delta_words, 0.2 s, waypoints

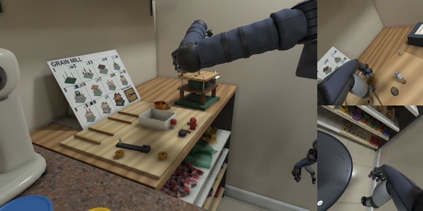R 780 820 1003, 24 93 -28, -60 37 70, 60, tips 15 9 125, 21 84 126, 4 85 125, -12 85 122, -28 87 109. L 115 230 1106, 1 100 0, 65 -1 -76, 19, tips 14 -30 124, 24 -63 125, 6 -65 125, -10 -42 56, -22 -42 51. Camera 1308, 0 35 94, 100 1 0

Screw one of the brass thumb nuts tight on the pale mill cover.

R right 0 close 1t500500500i500499500m500499500r500500500l500500500 L away 1 tipaway 0 close 15t501485496i499506498m499508497r500500500l500500500
